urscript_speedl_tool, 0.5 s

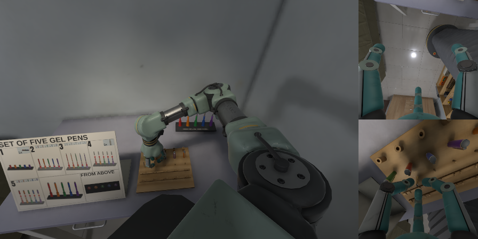R -116 602 368, 0 100 0, 62 0 -78, 20, tips 0 -18 147, 16 9 147, -15 9 146. L -426 295 -37, 0 100 0, 71 0 70, 142, tips 0 82 147, 71 -41 147, -71 -41 147. Base. Head -45 42. Camera 664, 0 67 74, 100 0 0

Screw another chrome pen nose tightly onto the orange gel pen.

speedl(in_tool([-0.001, -0.001, 0.031, 0.00, 0.00, 0.00]), a=5) # right
rq_move(220) # right
set_thumb([0.000, 0.000, 0.000]) # right
set_index([0.000, 0.000, 0.000]) # right
set_middle([0.000, 0.000, 0.000]) # right
speedl(in_tool([0.000, 0.000, 0.000, 0.00, 0.00, 0.00]), a=5) # left
rq_move(0) # left
set_thumb([0.000, 0.000, 0.000]) # left
set_index([0.000, 0.000, 0.000]) # left
set_middle([0.000, 0.000, 0.000]) # left
set_base([0.000, 0.000, 0.000])
set_head([0.00, 0.00])
